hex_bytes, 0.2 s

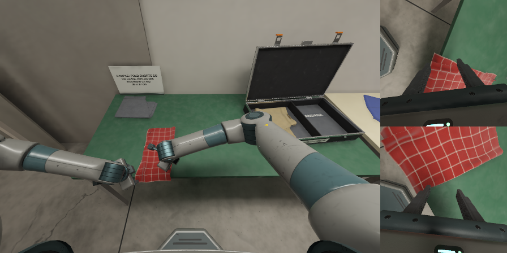R -98 728 381, -4 94 33, 52 -26 81, 71. L -300 741 307, -8 93 35, -51 -34 79, 72. Base. Head 0 49. Camera 808, 0 75 66, 100 0 0

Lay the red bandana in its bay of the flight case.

7EB7007E974F8916637207D97C083874476897C69B800800800800800
